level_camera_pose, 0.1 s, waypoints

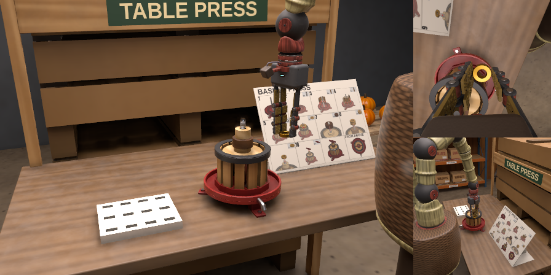R 217 320 1008, 0 100 1, 58 0 -82, 35. Base. Camera 526, -1 32 95, 100 2 0
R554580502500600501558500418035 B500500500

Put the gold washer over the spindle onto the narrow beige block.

R544573507500600500562500421025 B500499500
